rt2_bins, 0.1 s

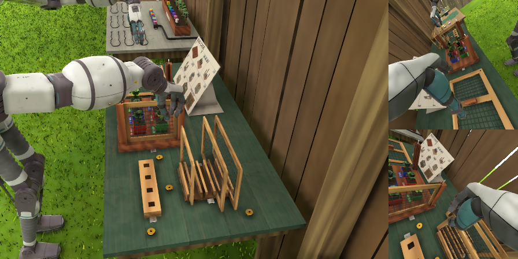R 719 -338 266, 4 3 -100, 80 60 5, 15, tips 21 40 154, 34 76 155, 9 76 155. L 641 455 276, 0 0 -100, -17 99 0, 119, tips 22 14 152, 30 -130 154, 6 -130 154. Base. Camera 569 -1377 939, 18 79 -58, 98 -20 3

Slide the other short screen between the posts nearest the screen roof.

0 134 114 126 129 128 107 222 128 128 128 128 128 128 128 128 128 128 128 128 128 128 128 0 128 128 128 128 128 128 128 128 128 128 128 128
